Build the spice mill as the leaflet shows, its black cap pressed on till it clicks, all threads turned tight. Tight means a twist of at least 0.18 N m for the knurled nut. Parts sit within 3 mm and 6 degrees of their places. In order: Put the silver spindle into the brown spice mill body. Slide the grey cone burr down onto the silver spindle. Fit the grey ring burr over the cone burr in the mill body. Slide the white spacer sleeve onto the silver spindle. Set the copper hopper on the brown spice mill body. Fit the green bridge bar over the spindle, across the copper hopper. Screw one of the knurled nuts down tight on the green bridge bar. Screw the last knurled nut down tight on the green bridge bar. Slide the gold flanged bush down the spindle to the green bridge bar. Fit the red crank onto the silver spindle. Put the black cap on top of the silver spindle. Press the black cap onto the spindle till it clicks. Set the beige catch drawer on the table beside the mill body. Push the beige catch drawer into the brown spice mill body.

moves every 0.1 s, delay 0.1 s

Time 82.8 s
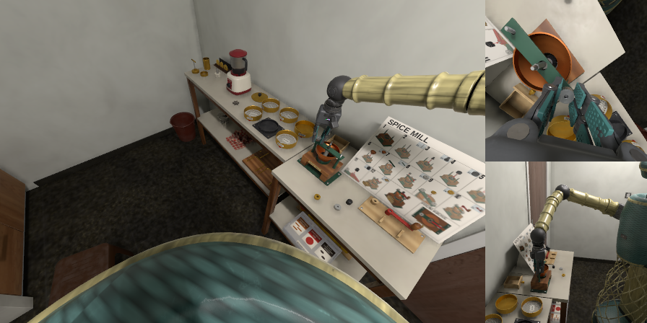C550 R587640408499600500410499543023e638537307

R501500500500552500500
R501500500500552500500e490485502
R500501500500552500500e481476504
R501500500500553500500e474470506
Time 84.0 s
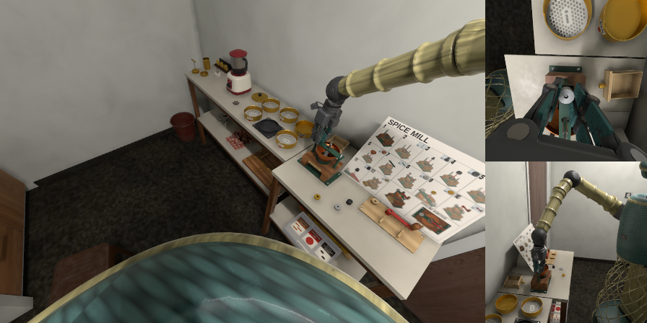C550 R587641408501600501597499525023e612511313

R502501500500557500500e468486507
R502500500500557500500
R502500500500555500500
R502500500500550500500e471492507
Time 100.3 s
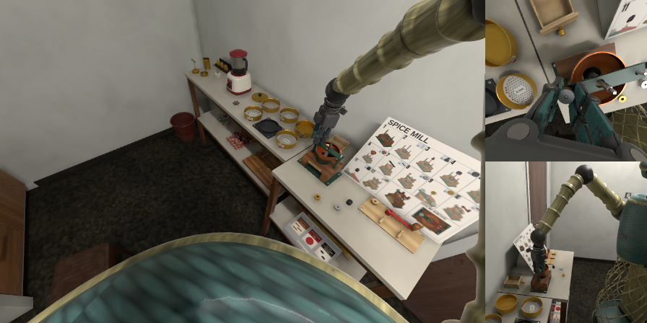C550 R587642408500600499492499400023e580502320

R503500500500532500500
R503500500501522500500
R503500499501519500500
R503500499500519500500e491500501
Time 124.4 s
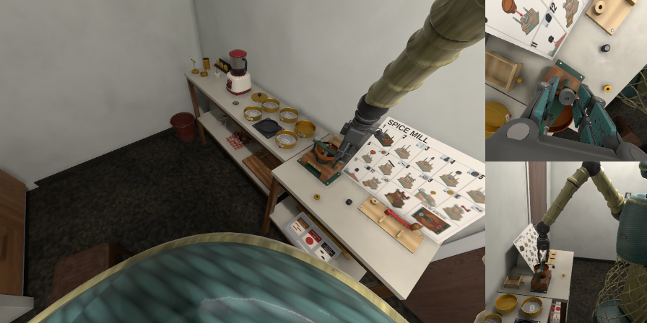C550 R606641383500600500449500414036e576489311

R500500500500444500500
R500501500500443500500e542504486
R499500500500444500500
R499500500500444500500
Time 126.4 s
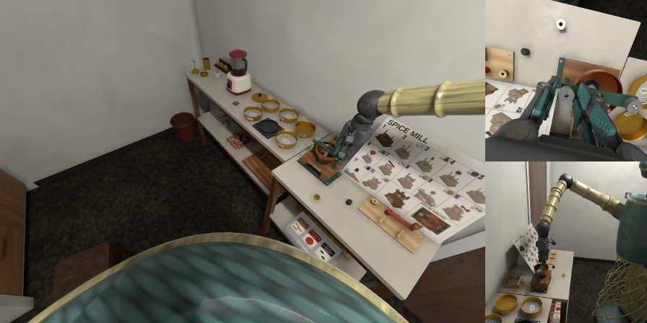C550 R606640383500600500441500581036e647520288

R499500500500459500476
R500500500501481500500
R500499500501495500500
R499499500
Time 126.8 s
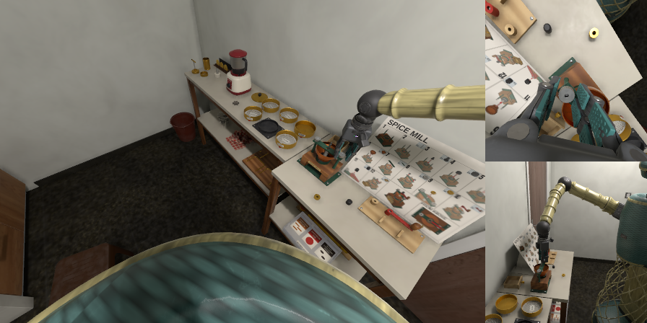C550 R605640383500600500407500536025e651525286

hold
hold
hold
hold
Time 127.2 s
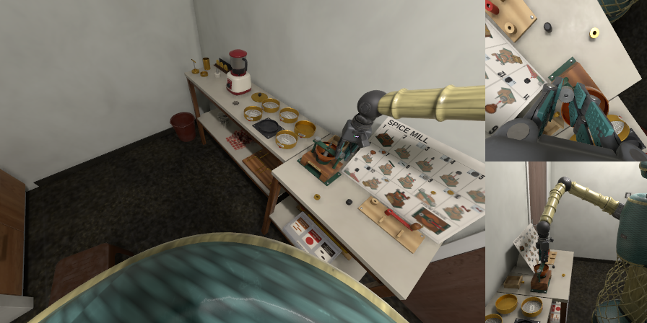C550 R606640383500600500407500536023e651525286

R500499500500522500500
R500499500499544500500e490487504
R500499500499552500500
R499499500500554500500e487483505
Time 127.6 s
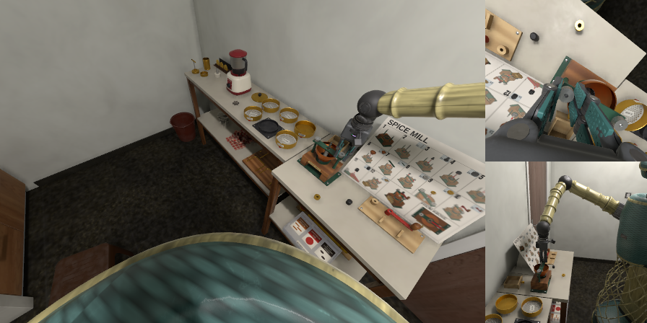C550 R606640383500600500430500571023e649522287

R499499500500554500500
R499499500499555500500
R499499500500555500500e481481506
R499499500500554500500
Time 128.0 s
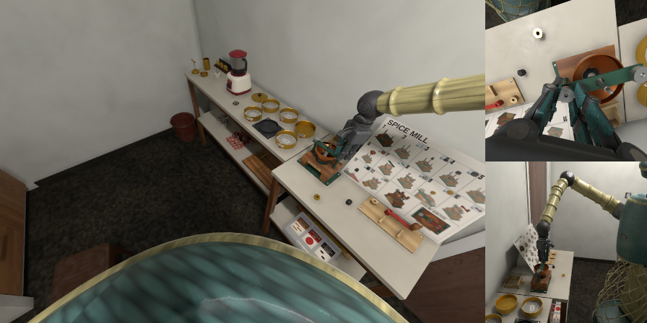C550 R606640383500600500505500600023e642514290

R500499500499555500500
R499499500499556500500e476480509
R499499501500557500500
R500499501500557500500
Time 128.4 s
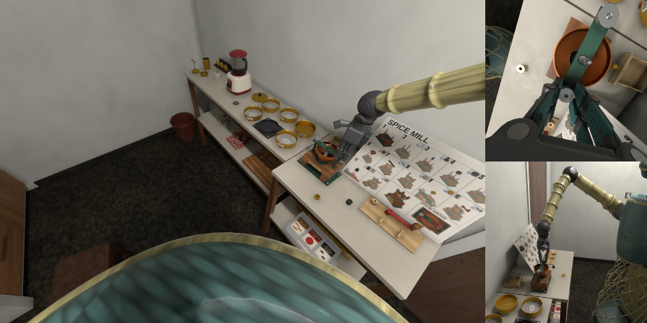C550 R606640383500600500578500563023e633506293

R500499501499558501500
R500499501499557501500
R500499501500557500500e465484512
R500499501500557500500
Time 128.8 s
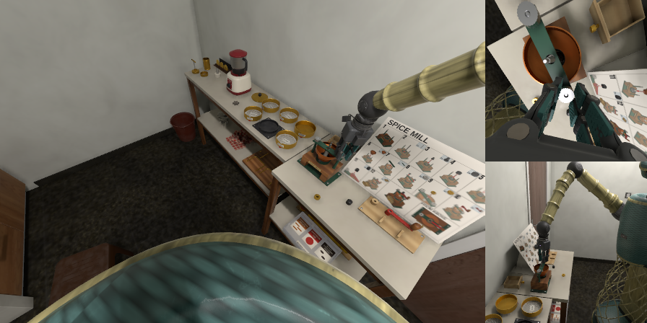C550 R605640383499600500598501481023e618497298

R501499501500557500500
R501499501499558500500
R501499501499557500500e462491512
R501499500500557499500
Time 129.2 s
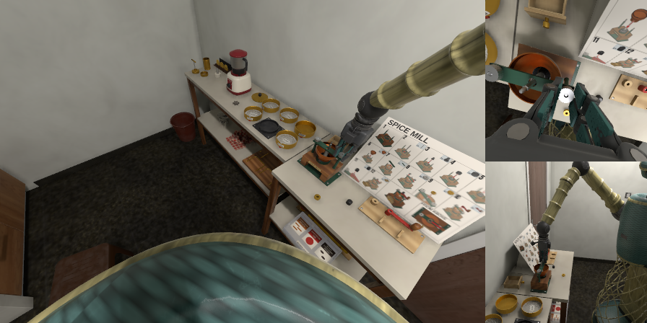C550 R605640383499600500549501413023e602491304

R502499500500557499500
R502499500500558499500
R502499500499557499500e460500512
R502499500499558500500
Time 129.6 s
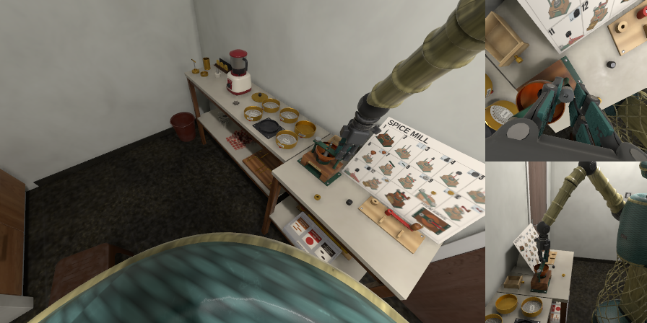C550 R605641383499600501465500406023e585489309

R502499500500557499500
R502499500499557499500
R502499500499544499500
R502499500500521499500
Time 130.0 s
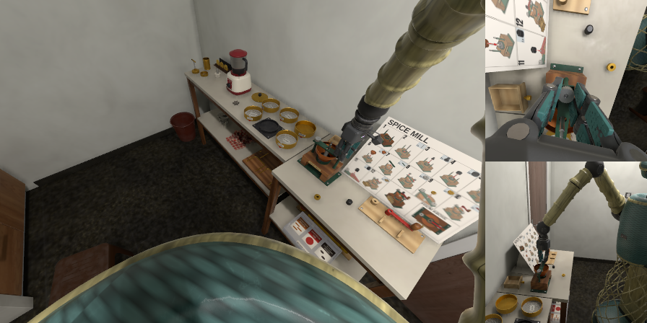C550 R605640383499600500407499464023e568491314

hold
hold
R500500500500500500500
hold
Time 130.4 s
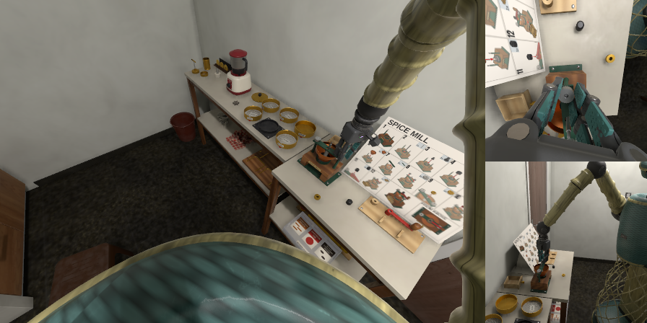C550 R605641383499600500403499474023e564492315

hold
hold
R500500500500500500500
hold
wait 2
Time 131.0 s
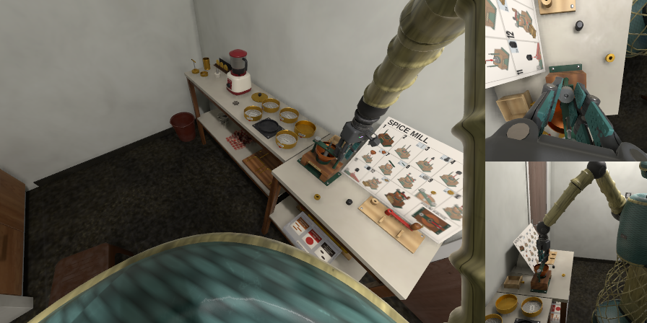C550 R605641383499600500403499475023e563492315

R500500500500495499513
R501499500500474499500
R501499499500452499500
R501500499500444500500
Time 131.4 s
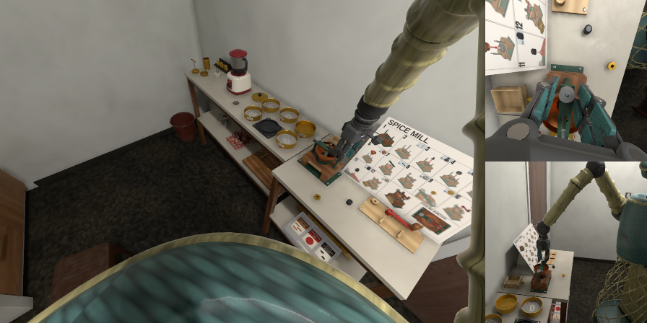C550 R606640383500600500413500451036e566491314

R500500499500443500500
R499500500500443500500e543498487
R499500500500443500500
R500500500500444500500
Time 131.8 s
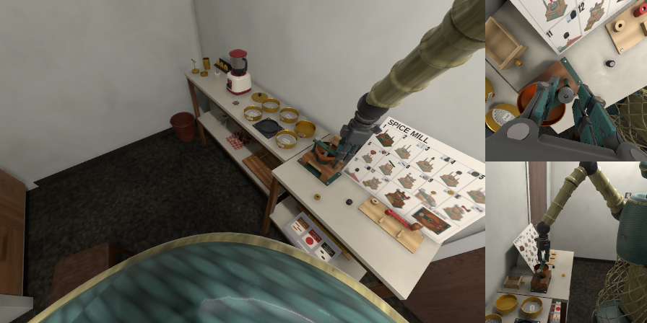C550 R606640383500600500482500402036e583489309

R500500500500443500500
R499500500500443500500e542507487
R499500500500443500500
R500500500500444500500
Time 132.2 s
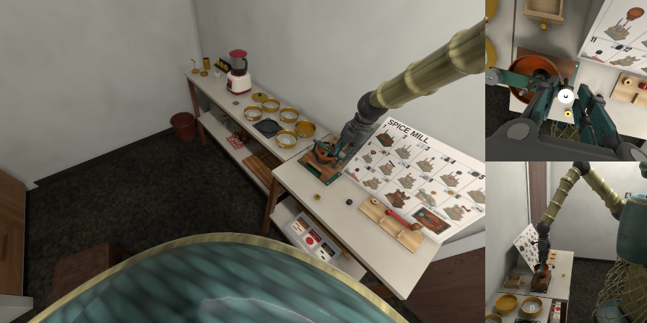C550 R606640383500600500563500423036e600491304

R500500500500443500500
R499500500500444500500e540516487
R499500500500443500500
R500500500500443500500
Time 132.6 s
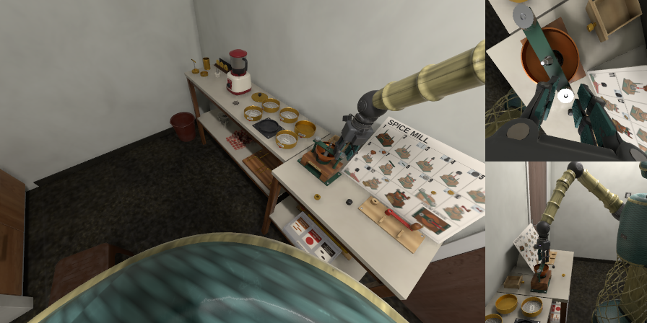C550 R606640383500600500600500498036e617496298

R499501500500443500500
R499500500501443500500e533522488
R499500500501444500500
R500500500500443500500
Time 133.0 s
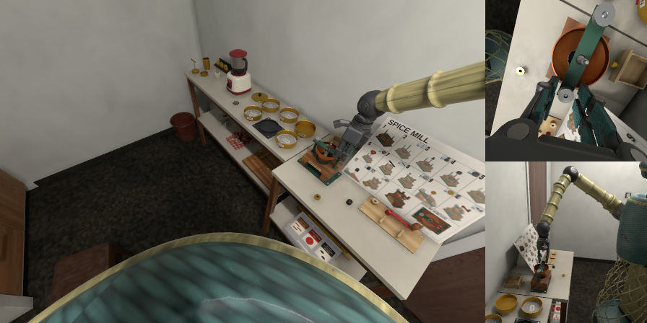C550 R606640383500600500566500575036e632505293

R500500500500443500500e525522492
R499500500500445500500
R499500500500446500500e519520493
R499500500500446500500
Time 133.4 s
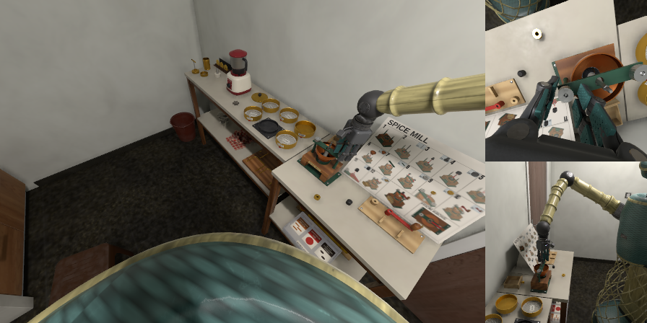C550 R606640383500600500487500599036e642514290

R500500500501445500500e517519493
R499500500501446500500
R499500499500448500476e513517495
R499500500500462500500
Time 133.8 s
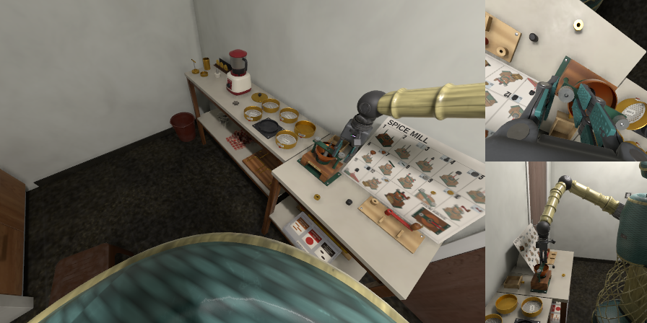C550 R606641383500600500418500557036e649522287

R500500500500483500500
hold
hold
R500500500500522500500e496494501
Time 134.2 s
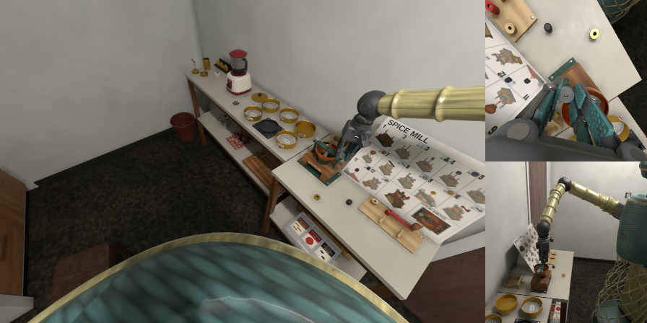C550 R606640383500600500406500535023e651525287

R500500500500544500500
R500500500500553500500e488484505
R500500500500554500500
R500500500500555500500e484482506
